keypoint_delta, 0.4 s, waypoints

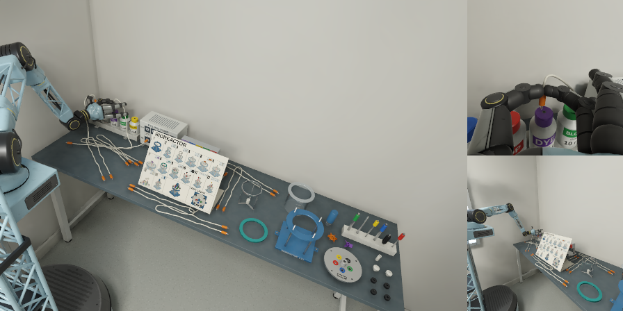R -549 1023 1622, 60 -7 79, 80 -2 -61, 0, tips 0 -14 159, 30 91 178, 0 6 162, -30 103 173. Base. Camera 2015, 11 62 78, 98 -17 0

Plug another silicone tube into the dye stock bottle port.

R497510491495485501503486496t500507496i500503499m500488492r500494502 B500500500
